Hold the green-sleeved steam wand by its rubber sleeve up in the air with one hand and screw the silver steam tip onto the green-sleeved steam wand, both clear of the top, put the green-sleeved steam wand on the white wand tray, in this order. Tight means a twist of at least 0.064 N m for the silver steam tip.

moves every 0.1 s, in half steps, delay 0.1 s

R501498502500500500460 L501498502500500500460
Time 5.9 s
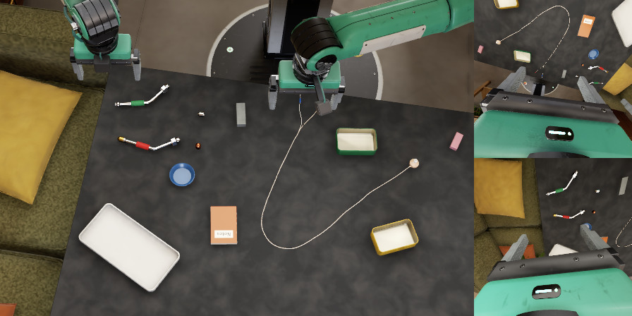C565 R443867472500600501600500502110e403835552 L543839441500600500400500498110e626797481

R501498502500500500460 L496506507500490500460
R501498502500500500460 L487520517499476502460
L473536527501456502460
L462550536503436503476
R502498501500500500460 L451562546503420503500e468500501
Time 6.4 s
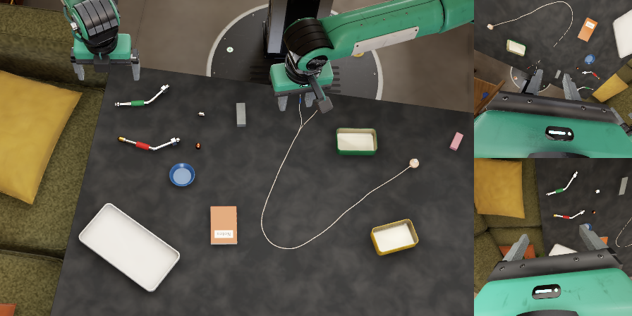C565 R443867472500600501600500502096e403835552 L538845444499600500403499474040e625797481

R502498501500500500460 L445570550505408504500e463498504
R503496503 L444572554507402504500e456496506
L447574551508398502500
L448572549508396502500
L449568545508398502500
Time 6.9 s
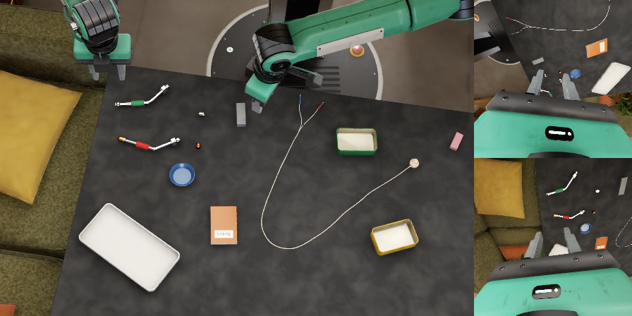C565 R443867472500600501600500502045e403835552 L523864457495600503459501409040e615796482

L451566544510398501500e446496513
L456564541511398499500e442494518
L459562540511398499500e442498518
L459560538513398500500e442500520
L462558535513398500500e452514508
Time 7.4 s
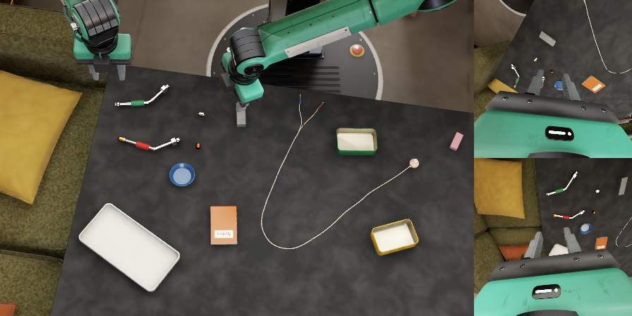C565 R443867472500600501600500502045e403835552 L510883468490599506550510414040e601795486

L465556531513398498500e465536491
L468554528516400496500e477552478
L471552527518400497500e480558475
L471548527518398497500e484556476
L473546525518398495500e484556478
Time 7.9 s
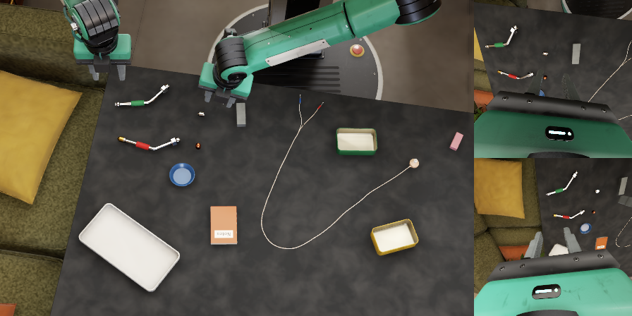C565 R443867472500600501600500502045e403835552 L500898475485598510598516491040e592804484

L477544522519400493500e485556481
L480544519521400494500e489558482
L482540518521400494500e492552485
L485538516521400492500e485532495
L488532513521410492500
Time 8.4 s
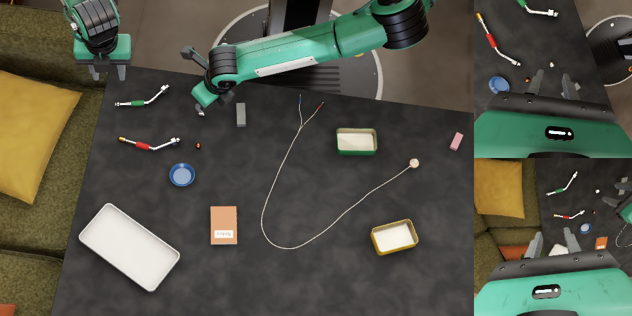C565 R443867472500600501600500502045e403835552 L494910480480597513565503576040e590817479

L493524510517426493500
L496516505512448495500
L499510504507468498500
L501504502504482499500
L502500501502492501500
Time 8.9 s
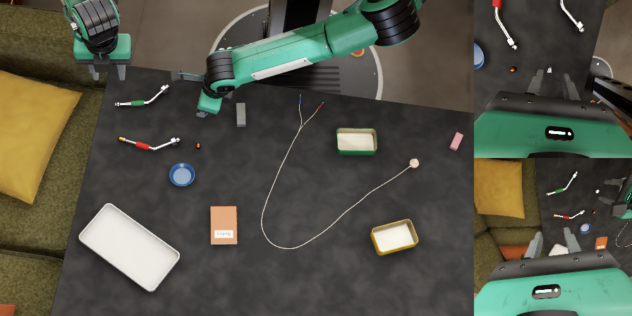C565 R443867472500600501600500502045e403835552 L492916481478597514518490598040e585817481

hold
L502498501500500500500
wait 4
R503496503 L503496503
hold
R503496503 L503496503
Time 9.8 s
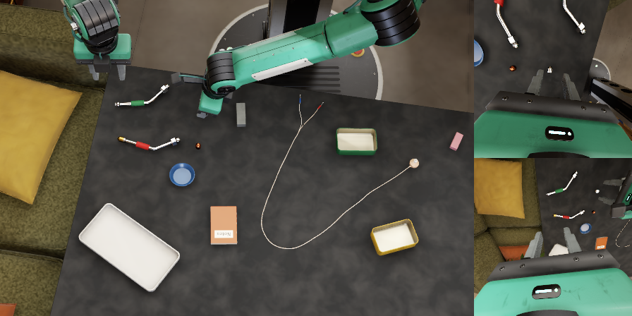C565 R443867472500600501600500502045e403834552 L492916481478596514516489598040e585817481

hold
hold
hold
L500508500500500500490
L496518499e496530493
L494528498500498500500e495544488
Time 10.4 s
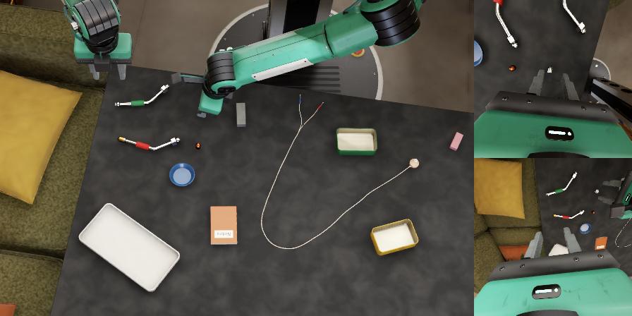C565 R443867472500600501600500502045e403834552 L492917481478596514516489598030e585818481

L494534500e492544491
L495532503e492540493
L495522503e495532494
L497512503e497526495
R503498503 L499508504e499522496
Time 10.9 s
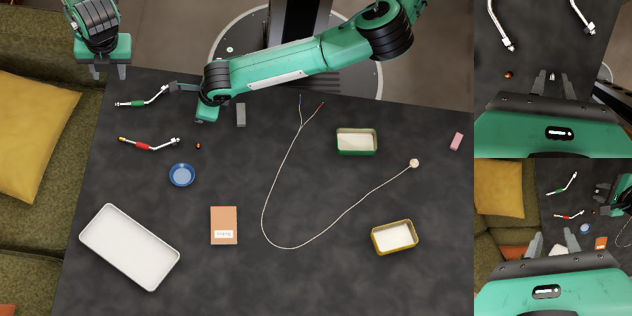C565 R443867472500600501600500502045e403834552 L490925481478596514515489598030e584827478

Le501516496
L501498502500500500470
hold
hold
hold
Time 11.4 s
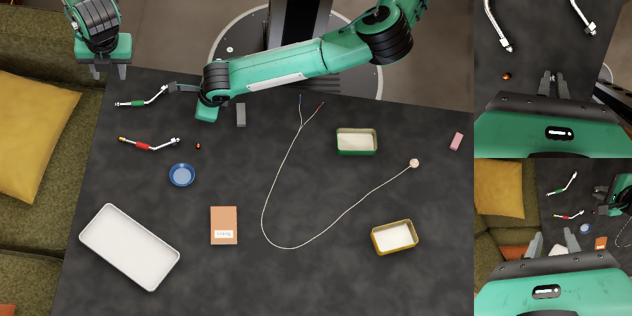C565 R443867472500600501600500502045e403834552 L490925481478596514515489598012e585830478

L502496501
L504480499
L507458498
L513434491499498504500
L520418483497498510500
L527404473497498524500
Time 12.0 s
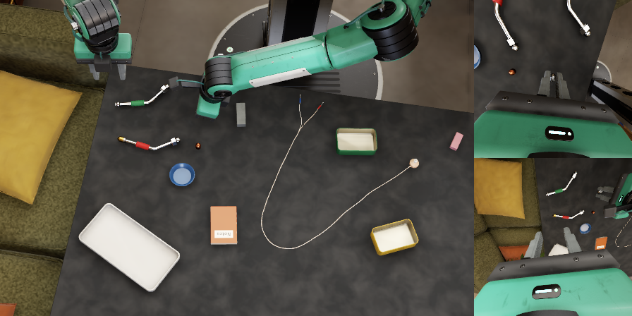C565 R443867472500600501600500502045e403834552 L491918480477596514515490598012e588824478

L531398468495496536500
L534396462494494542500
L537396459494494540500
L540398458495496538500
R503500503499498502500 L542400456493496536500e613502493
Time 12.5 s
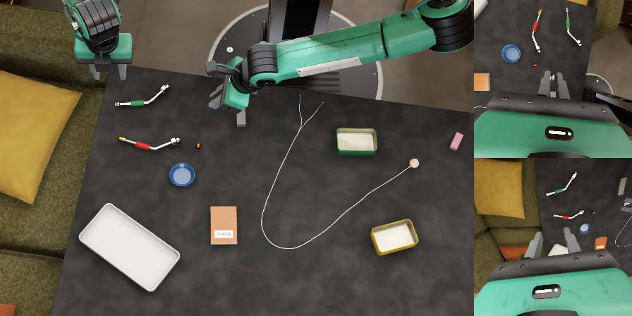C565 R443867472500600501600500502045e403835552 L499891471449585507512500599012e614811475

R510510509499492504500 L546400453493494536500e610512496
R520522517500482506500 L547402454493494536500e604518500
R532538524500470508500 L550404452493496536500e601526504
R541550529500458513500 L551404451493496536500e595538504
R546562535503448518500 L551404449493494536500
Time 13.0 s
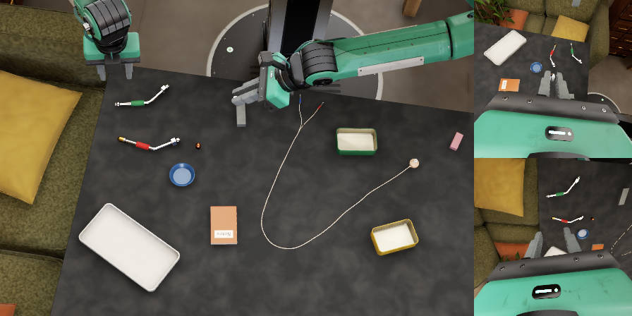C565 R447872475496600500599504515045e402836553 L511865458423564499507509599012e644813475

R547572537506440521500e501510484 L554406447493494538500
R545578539508434521500 L556408446492494539500
R539580537512430522500 L557410444494494542500
R529580534515424526500 L559408443492494546500
R518582529521422527500e511496451 L560414441491492551500
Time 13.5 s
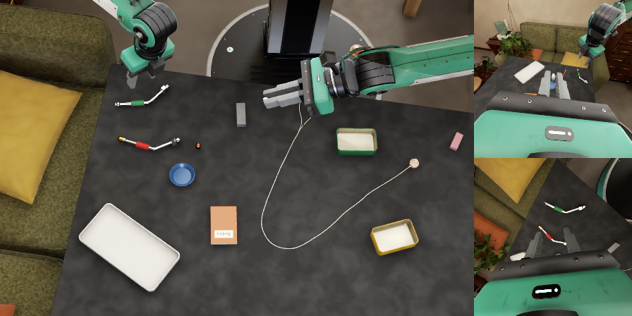C565 R458892484477597499573518566045e403838549 L526840444406534491496517599012e666827477

R506580523525422527500e511508449 L560424441488490559500
R495574515527426527500e508512452 L557440442488490561500
R486560510524438524500e513508458 L546466453489490555500
R484544505521452519500e507506471 L528490471492490548500
R486526504515468513500e503510484 L512502487494494534500
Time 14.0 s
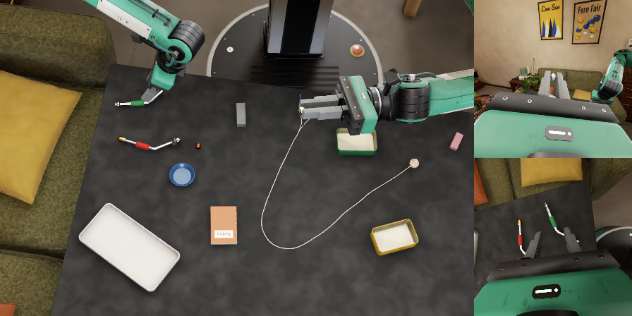C565 R459912489456590496510509599045e405839537 L541823428403485482479521595012e671864479

R491516503510480507500e500512492 L506506495496496520500
R497506503505490504500 L502504501498498512500
R500500500
R502498501 L501498502499500502500
R501498502500500500500 L501498502
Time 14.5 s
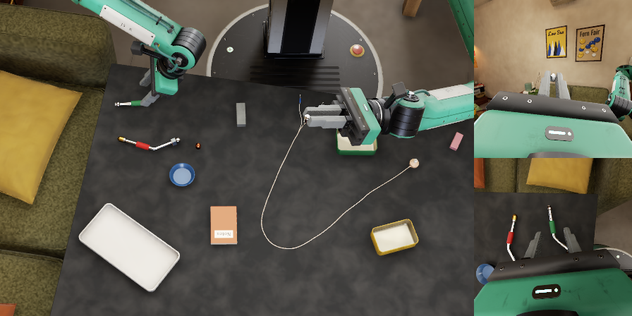C565 R456917490451587495491500600045e406841535 L543824426408467479472520594012e664884482

R501498502
hold
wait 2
R496506501500500500485
R490518499
R484528499500498500500
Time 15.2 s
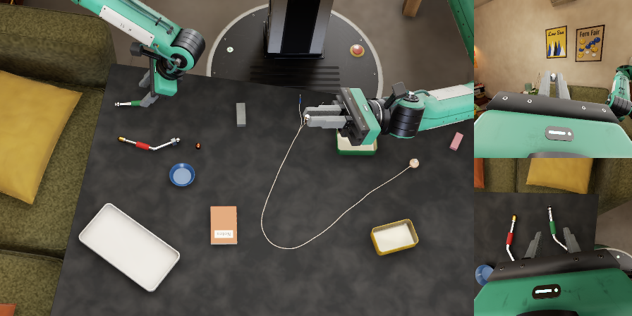C565 R455918489451587496491500600032e406842535 L543824426408467479472520594012e664884482

R482534499e498520508
R484530499e497524510
R487522500e498514506
R494510500
R498506501
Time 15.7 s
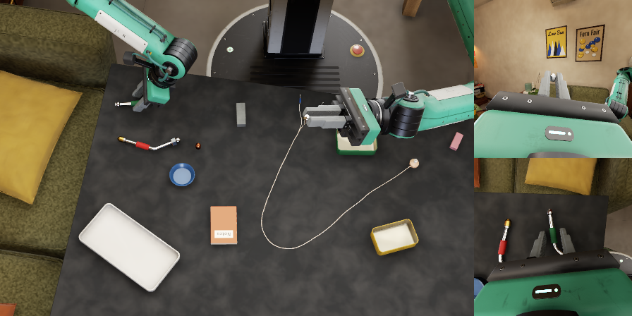C565 R451926489451587496491500600030e405846538 L543824426408467479472520594012e664884482

hold
R502500501500498500470
R502498501
hold
hold
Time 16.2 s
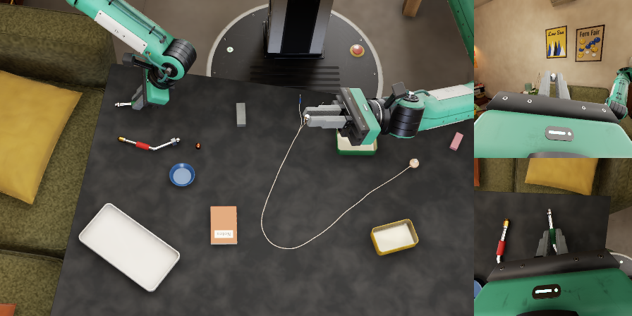C565 R451927489451587495490500599012e405846538 L543824426408467479472520594012e664884482

R501494502
R504480501
R509462497
R521444486497494497500
R535434475494484494500
R547432462485466487500
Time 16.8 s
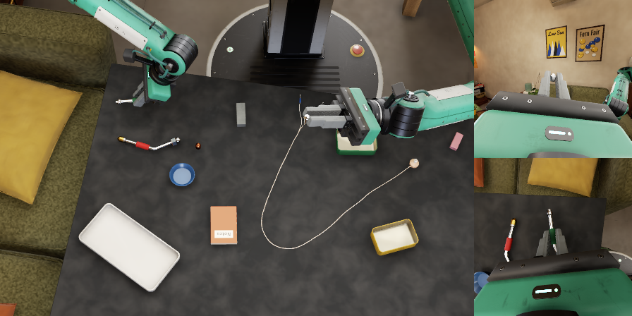C565 R453920487452587493488501599012e405845539 L543824426408467479472520594012e664884482

R559434451477448478500
R567434443472440477500
R575434439468440480500
R582434435465440485500
R585434434464442487500
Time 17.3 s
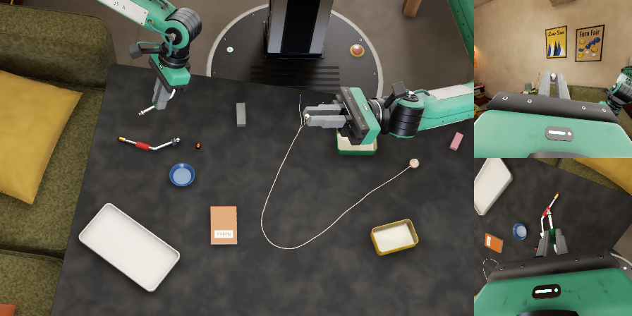C565 R469902474477589459449525582012e403843545 L543824426408467479472520594012e664884482

R585436434462446488500e505486491
R585436434461448492500
R587436434458452494500
R589438435457454495500
R588438437455456497500
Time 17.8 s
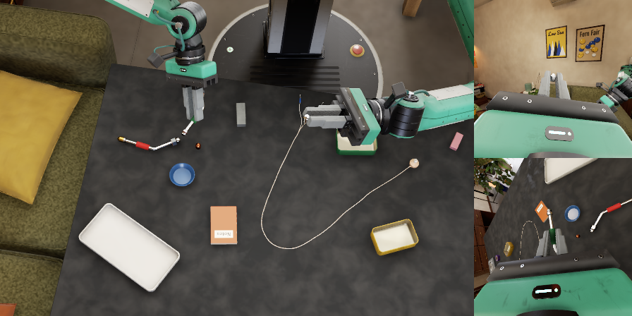C565 R491886456512569429422551536012e404840541 L543824426408467479472520594012e664884482

R588438437452456498500
R588438439450458499500
R588438439446462498500
R588438439442464499500
R588438443437464500500
